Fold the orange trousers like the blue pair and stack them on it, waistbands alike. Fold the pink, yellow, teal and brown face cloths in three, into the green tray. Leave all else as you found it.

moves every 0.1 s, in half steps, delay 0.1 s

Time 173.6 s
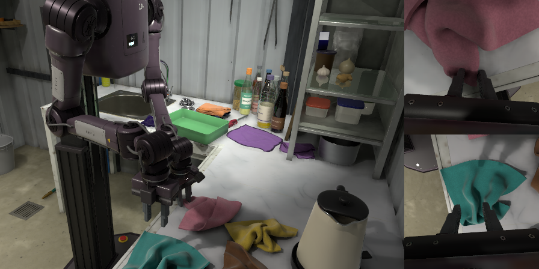C525 R476639411500600500593500462038e403591464 L492668471509599508423512437024e456592547

hold
L499502504500500500497
hold
L498502503501500498497
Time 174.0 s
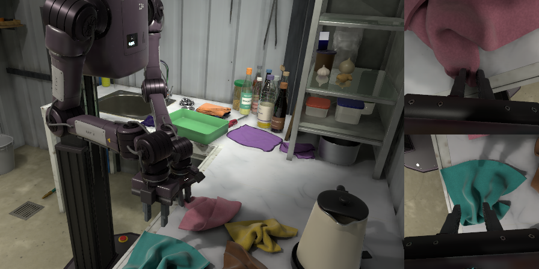C525 R476639411500600500593500462038e403591464 L492668471509599507423512437019e456592548

hold
L499502502500500500497
hold
L499502502500500500497
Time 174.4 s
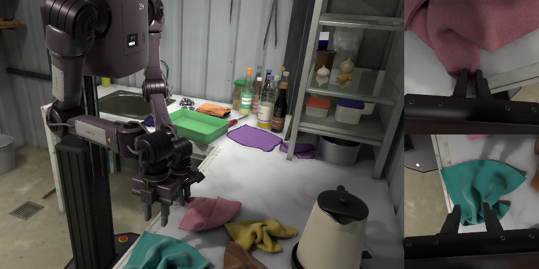C525 R476639411500600500593500462038e403591464 L492668471510599508424513437013e456592547

hold
L498502503499500502497
hold
hold
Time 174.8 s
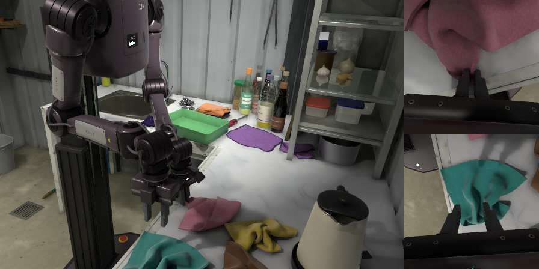C525 R476639411500600500593500462038e403591464 L492668471509599508424512437008e456592548

hold
L498502503
L499502504500500500500
L501502506
hold
L502502504
L504500505
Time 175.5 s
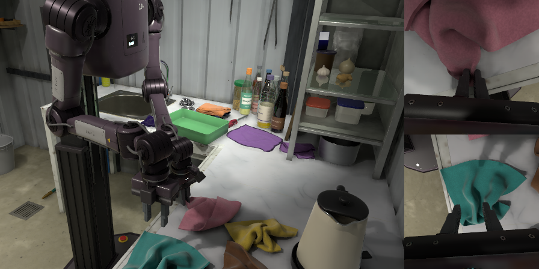C525 R476639411500600500593500462038e403591464 L493668471509599508424512437007e456592548

hold
L501502506
L501500506
L501500506
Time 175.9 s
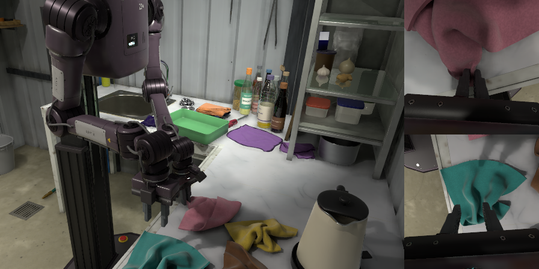C525 R476639411500600500593500462038e403591464 L493668472509599508424512437007e456592548

L502500504
L502500504
L502500504
L502500504
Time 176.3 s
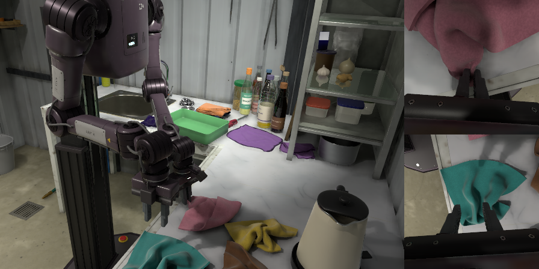C525 R476639411500600500593500462038e403591464 L494668472509599508424512437007e456592549

L502500504
L502500507
hold
L502500504
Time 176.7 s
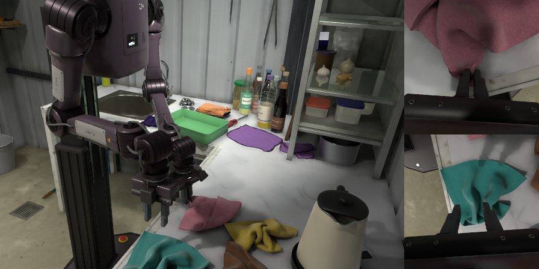C525 R476639411500600500593500462038e403591464 L494668473509599508424512437007e456592549

hold
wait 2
L500498503
L499494504
L501482511496506505500
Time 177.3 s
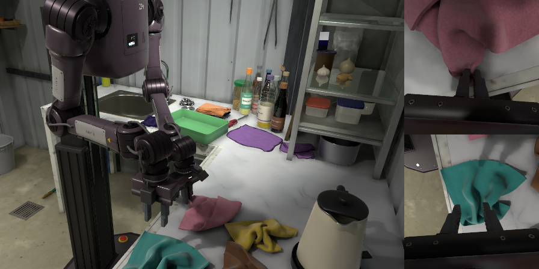C525 R476639411500600500593500462038e403591464 L495668473509599508424512437006e456592549

L503470515491514511500
L505466519490516513500
R499498504 L507466521491516511500
R503500512 L514476528494520508500
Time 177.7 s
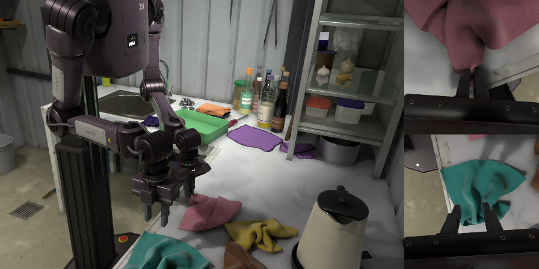C525 R476639411500600500593500462038e403591464 L496662476502600502417503444006e451593554

R506500522500498500500 L521486534498524503500
R509500527 L523490538500526500500
R509502527500498500500 L525490537501528498500
R508502526 L523492536500528500500
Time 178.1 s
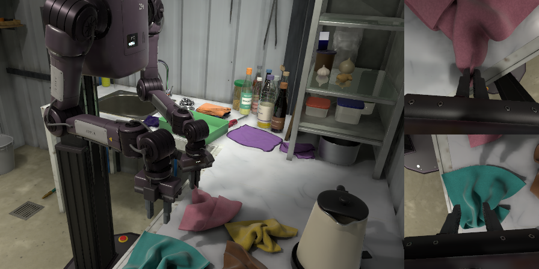C525 R478639415500600500593500463038e401590463 L501658484500600500408500461006e450594558

R509500527500498500500 L522490537500526500500
R509500527 L522490540500526500500
R508502526500498500500 L523490538500526500500
R508502526 L523490536500526500500
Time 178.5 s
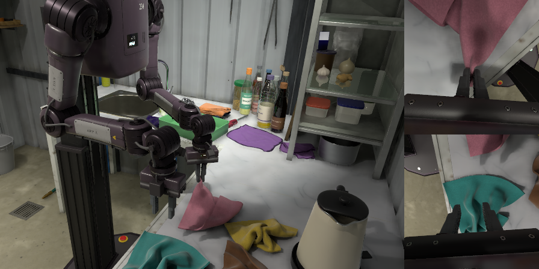C525 R480640421500600500593500464038e399590462 L506656492500600500402500481006e448594561

R509500527 L523492536500526500500
R514502534500498500500 L522496540500522500500
R518502542 L521498542501516498500
R519502545501498498500 L521500542501512498500
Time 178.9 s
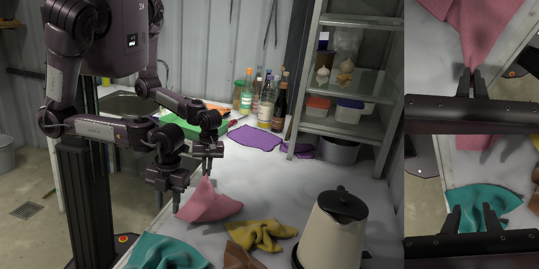C525 R483640428500600500594500466038e398590459 L511655500500600500400500499006e446594563

R517502546501496498500 L521502544500512500500
R519502545 L521502544500512500500
R519502545500498500500 L521500542500512500500
R519502545500498500500 L521500542500512500500
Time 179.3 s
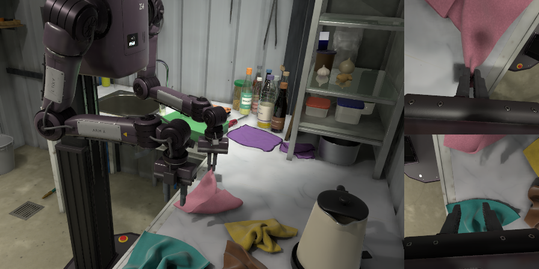C525 R487641438500600500595500467038e399591456 L516656509500600500400500508006e445593564

R519502545500498500500 L521502542500512500500
R519502545500498500500 L521502542500512500500
R520502546 L521500542500514500500
R519504545501498498500 L519500540501514498500
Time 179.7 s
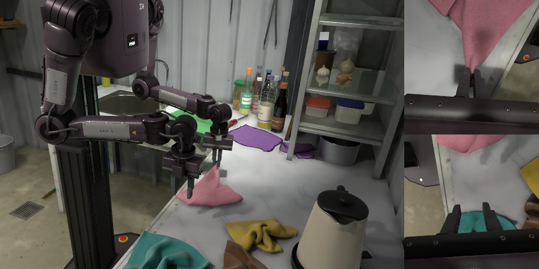C525 R492642448500600500595500469038e402592452 L521656519500600500402500518006e444593564

R517502541501496498500 L519500537501512498500
R509500525 L512500524
R504498508500500500500
R499500502 L497500500500500500500
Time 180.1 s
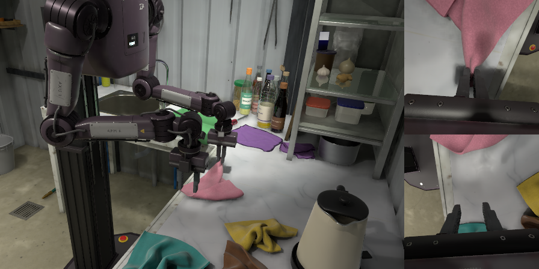C525 R495642455500600500596500470038e405592451 L525656525500600500403500525006e445593564

hold
L497498500
R497498500
R495504516498506499500
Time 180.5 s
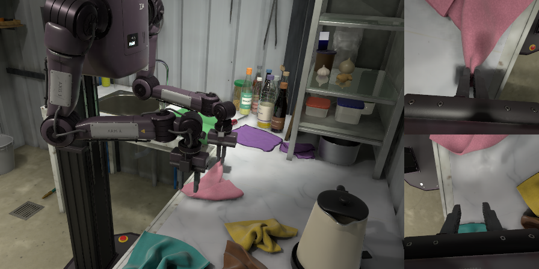C525 R495643455500600500595500470038e405592451 L525656525500600500403500525006e444593564

R491512544498518496500
R489518560496524495500
R487520566496526495500
R489520567498528493500
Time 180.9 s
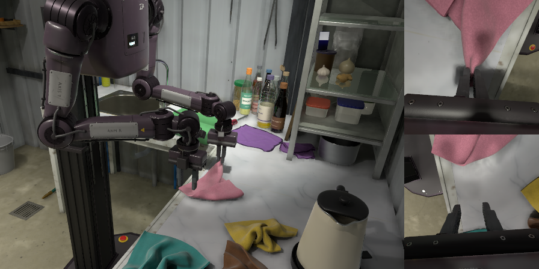C525 R493646465503600497590497457038e404592445 L525656525500600500403500525006e444593564

R489520567498528493500
R487520566498526496500
R487520566498526496500
R487520566496526495500
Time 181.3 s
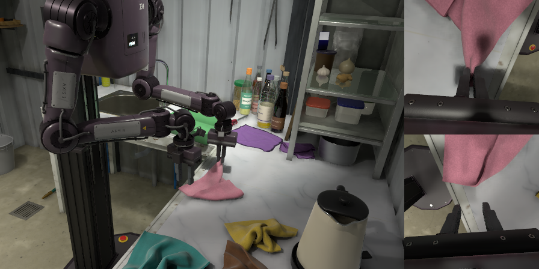C525 R491650479506600494579492440038e410592439 L525656525500600500403500525006e445593564

R487520566498526493500
R492528559499522494500
R504540551500516497500
R510536536500508500500
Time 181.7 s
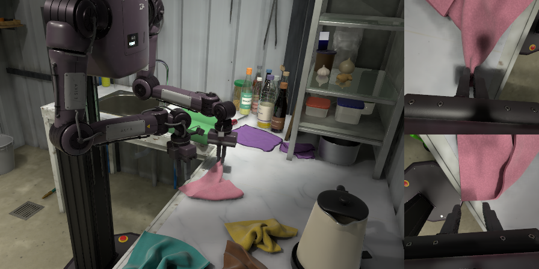C525 R489657493508599491567487426038e419593441 L525656525500600500403500525006e445593564

R505518516
hold
hold
hold
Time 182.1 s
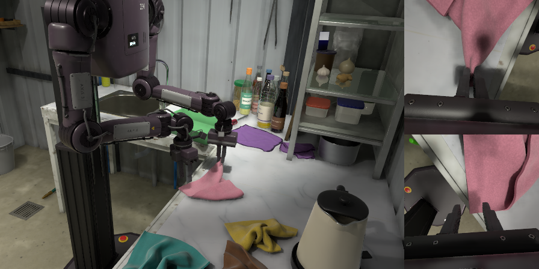C525 R491661496508599491565488425038e420593444 L525656525500600500403500525006e444593564

hold
hold
R500500497
hold
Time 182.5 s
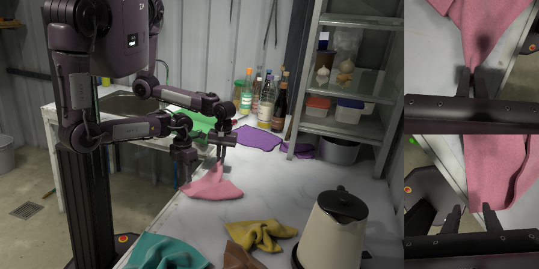C525 R491661496508599491565488425038e419593444 L525656525500600500403500525006e444593564

hold
hold
R498508496502502501500
R496518492
R495522491502502501500
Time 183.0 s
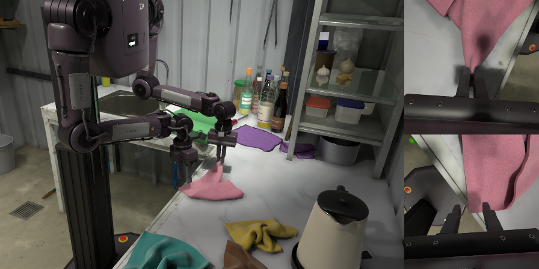C525 R491662495507599491564489424038e418593445 L525656525500600500403500525006e444593564

R493520492
R495516496500502500500
R498514499e496502515
R500512500
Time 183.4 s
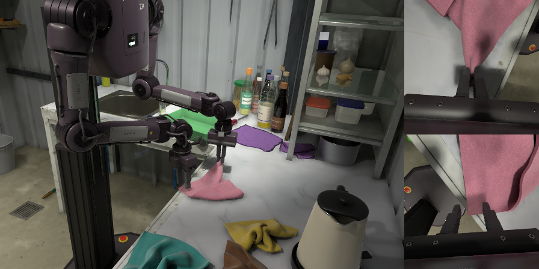C525 R490667494507599492564489424038e416593447 L525656525500600500403500525006e444594564

R497510500
R498506499
hold
hold
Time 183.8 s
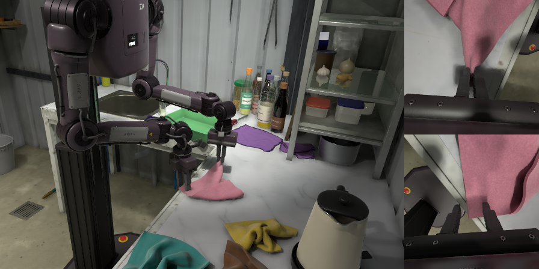C525 R490668494507599492564489424038e416593448 L525656525500600500403500525006e444594564

R498502499500500500497
hold
R500500497
hold
hold
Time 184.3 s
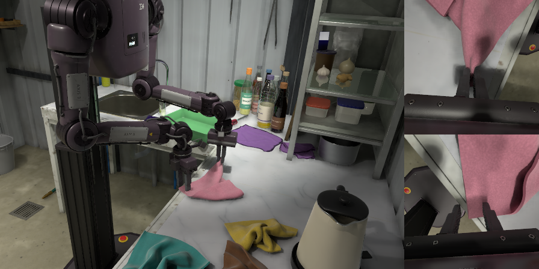C525 R490668494507599492564489424035e416593448 L525656525500600500403500525006e445594564

R498502499500500500497
hold
R498502499500500500497
hold
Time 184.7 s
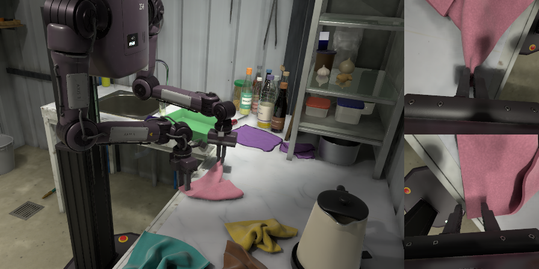C525 R490668494507599492564490424030e416593448 L525656525500600500403500525006e445594564

R498500499500500500497
hold
R498502499500500500497
hold
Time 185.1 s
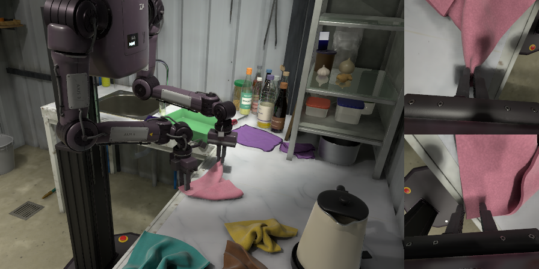C525 R490668494506599492564490424024e416593448 L525656525500600500403500525006e445594564

R497502500500500500497
hold
R498500499500500500497
hold
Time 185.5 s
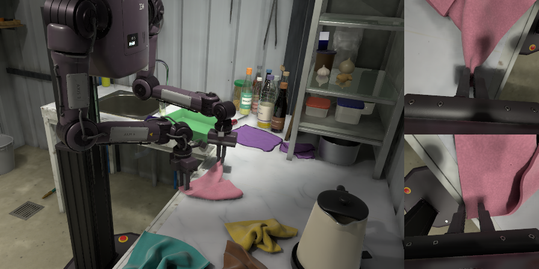C525 R490668494507599492564490424018e416593448 L525656525500600500403500525006e445594564

R497502500500500500497
hold
R497500500500500500497
hold
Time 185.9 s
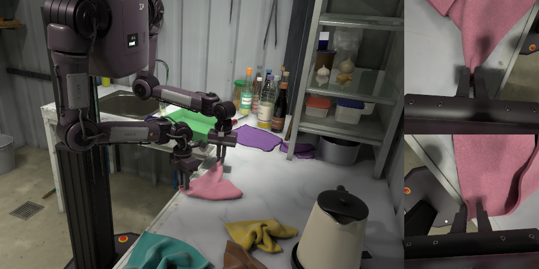C525 R490668494507599492564489424013e416593448 L525656525500600500403500525006e445594564

R497502500500500500497
hold
R497502500500500500497
hold
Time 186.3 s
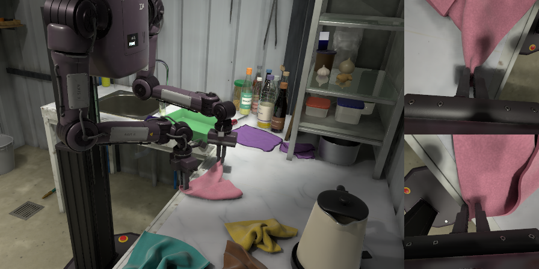C525 R490668494507599492564489424008e416593448 L525656525500600500403500525006e445594564

R497502500500500500497
hold
R496504499
hold
R497504498
R498504496500500500507
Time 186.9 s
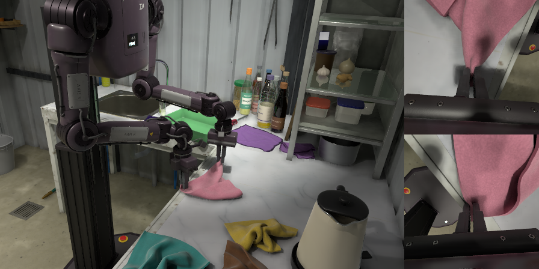C525 R490668494507599492564489424004e416593447 L525656525500600500403500525006e445594564

hold
R499504494
hold
R499504494
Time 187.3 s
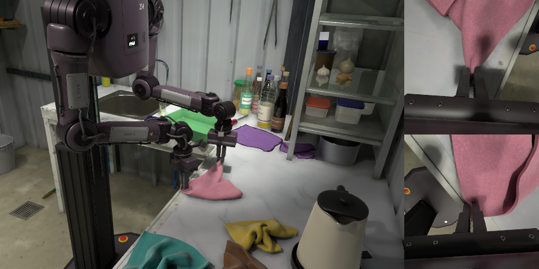C525 R491668493507599492564489424004e416593447 L525656525500600500403500525006e445594564

hold
R499504494
R501502496
R501502496
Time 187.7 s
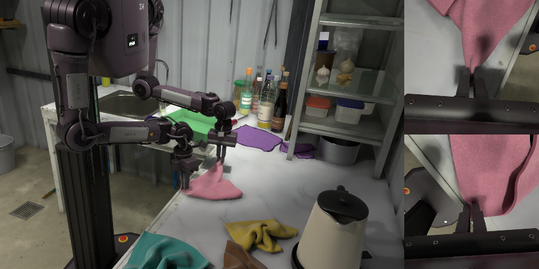C525 R491668493507599492564489424004e416593447 L525656525500600500403500525006e445594564

R501504496
R499504494
R499502494
R499502494
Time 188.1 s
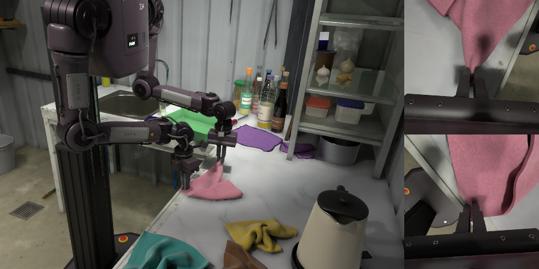C525 R492668492507599492564489424004e416593447 L525656525500600500403500525006e445594564

R499502494
hold
R501502496
hold
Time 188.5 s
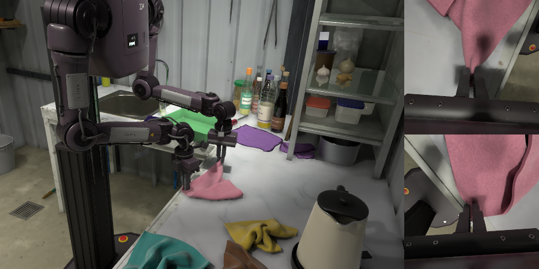C525 R492668491507599492563489424004e416593447 L525656525500600500403500525006e445594564

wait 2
R498502499500500500490
R498500499 L500496500
L500494500
R498498499502498501500 L499494502
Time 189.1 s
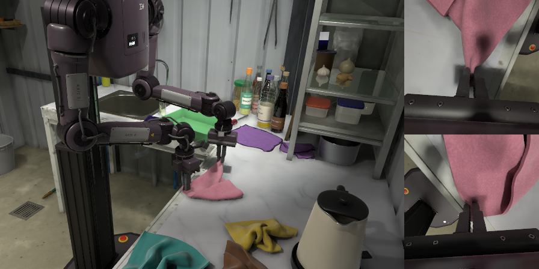C525 R493668491507599492563489423003e416593447 L525656525500600500403500525006e445594564

R504488498502488501500 L500494503
R512478497503478502500 L502494504
R518474493503474502500 L505492504
R516472495503472502500 L505492504
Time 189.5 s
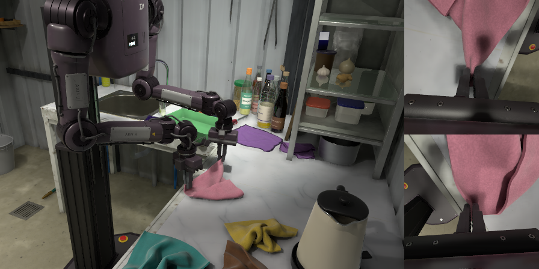C525 R495664490506600495574492433003e416593447 L526655526500600500403500525006e445594563

R516472495503472502500 L504492505
R519472495503474502500 L505490506
R529468495501478498500 L508484506498500496500
R539464492498482496500 L511476506498500493500
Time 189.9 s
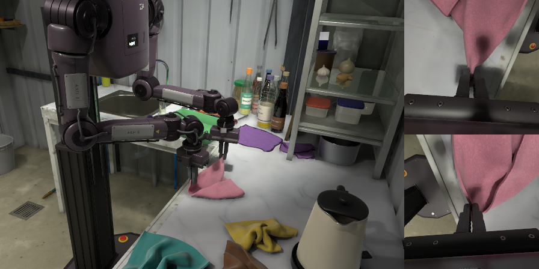C525 R500657489506600498585494448003e418594449 L528652527501600499403501525006e445594563

R543464490496484495500 L514474505499500492500
R545464491496484495500 L515474507497500490500
R543464493498484493500 L514472508497500490500
R543464493498484493500 L512472507499500492500
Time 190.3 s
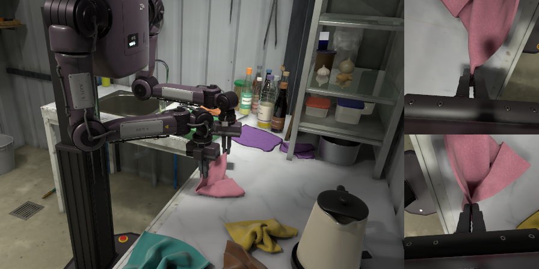C525 R511650487510599496591489459003e424593448 L531647529508600498403508524006e444594563

R543462493496482495500 L514474505499500492500
R542462492496484495500 L514474505497500490500
R543464490498484493500 L512472507497500490500
R543464493498484493500 L515470507497500490500
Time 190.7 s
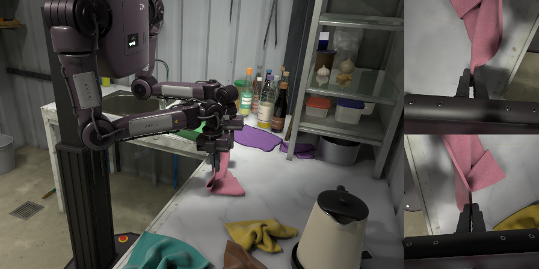C525 R521641486515599496595484472003e430593449 L534641530515599496404515524006e443594564

R542460492497490490500 L526466500497500490500
R543454487497498488500 L536458493497500488500
R542454485497500488500 L541454489498500486500
R539456485495500486500 L541454489497500488500
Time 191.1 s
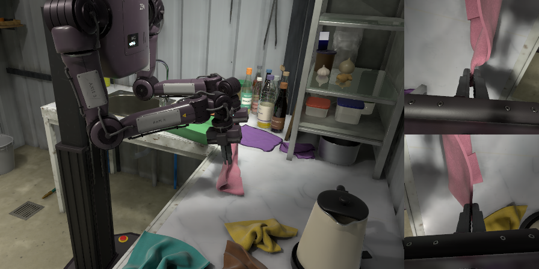C525 R531632484523597494594476476003e437592448 L542632529523597494406524524006e446594563

R538454487495500486500 L541452489495500486500
R541454486498500486500 L541454489497500485500
R541452486498500486500 L540454491497500485500
R540452488495500486500 L543454490497500488500
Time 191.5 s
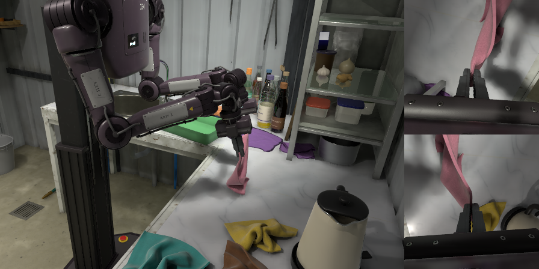C525 R540622481533594492591466477003e442590446 L552622527534594491409535523006e452594562

R543456487496500489500 L544454489497500490500
R547458485498500493500 L547456488498500493500
R549458485499500494500 L548458487499500494500
R548458487499500494500 L548458487
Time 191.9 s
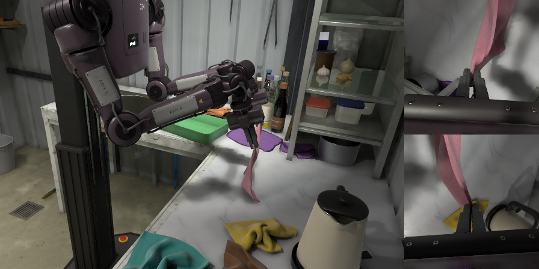C525 R551613478538592490589460477003e450587446 L563613525539592490411540523006e462592558

R547456485 L547456488498500496500
R544460486499500494500 L544458489498500493500
R523476493 L525476494
R505490496 L505490496
